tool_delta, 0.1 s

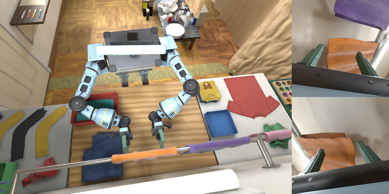R -92 808 61, 15 -46 -88, 8 89 -45, 84. L 113 807 96, 15 -45 -88, -8 -89 45, 83. Base. Camera 1835, 2 90 43, 100 -2 0

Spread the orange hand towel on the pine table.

R501504518500500500500 L500496517500500500500
